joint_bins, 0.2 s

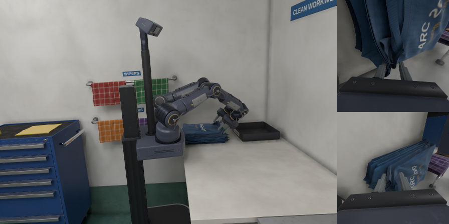R joints -26 81 -18 49 35 83 -65, 492 114 896, -52 41 -75, -79 11 60, 36. L joints -13 75 -42 54 -8 87 72, 523 317 901, -52 41 -75, -79 11 60, 35. Torso joints 576. Base. Camera -63 -1421 1420, 10 97 -22, 99 -12 -7

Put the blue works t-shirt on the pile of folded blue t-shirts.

128 127 128 129 128 128 128 86 128 128 128 129 128 128 128 81 128 128 128 128
